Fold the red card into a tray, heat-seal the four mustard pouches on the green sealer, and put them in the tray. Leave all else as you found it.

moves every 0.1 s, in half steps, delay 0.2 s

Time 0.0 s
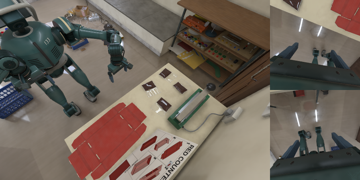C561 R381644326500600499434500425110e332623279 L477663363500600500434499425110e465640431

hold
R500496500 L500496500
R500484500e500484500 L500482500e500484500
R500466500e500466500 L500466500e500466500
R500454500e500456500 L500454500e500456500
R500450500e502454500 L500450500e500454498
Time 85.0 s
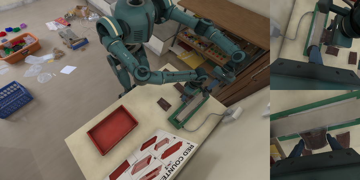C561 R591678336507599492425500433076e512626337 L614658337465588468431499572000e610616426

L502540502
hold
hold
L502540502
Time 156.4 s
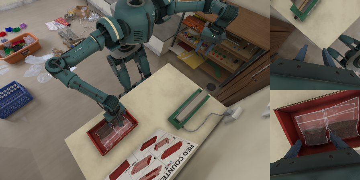C561 R479683298505600495427500432097e412615338 L602631387487599488405491531051e624601463

R474416507
R454426513
R437436517e460492543
R428440519e457496548
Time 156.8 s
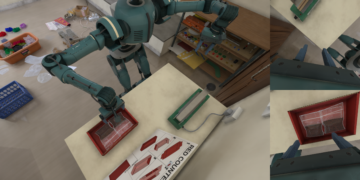C561 R476665299505600495427500432110e409612341 L602631387487599488405491531051e624601463

R428440521e461500547
R428440521
R430444520
R439452518
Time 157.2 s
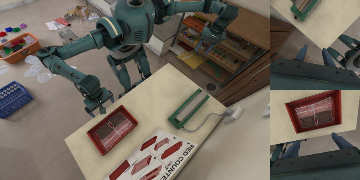C561 R461651303505600494427500432110e400611352 L602630387487598488405491531051e624601463

R450460514
R472478506
hold
R500500500
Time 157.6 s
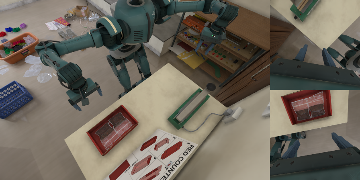C561 R448641307505600495427500432110e395611360 L602631387487599488405491531051e624601463

R500500500
hold
hold
hold
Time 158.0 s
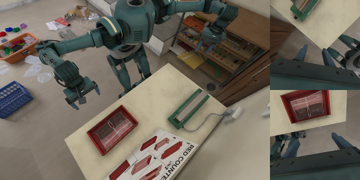C561 R447640307505600495427500432110e394611361 L602631387487599488405491531051e624601463

hold
hold
hold
hold
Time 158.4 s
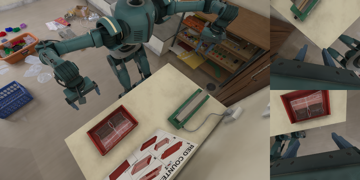C561 R447640307505600495427500432110e394611361 L602631387487599488405491531051e624601463

hold
hold
hold
hold
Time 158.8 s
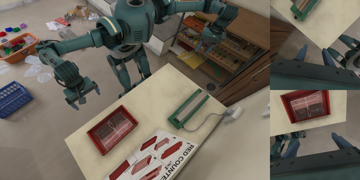C561 R447640307505600495427500432110e394611361 L602631387487599488405491531051e624601463

done
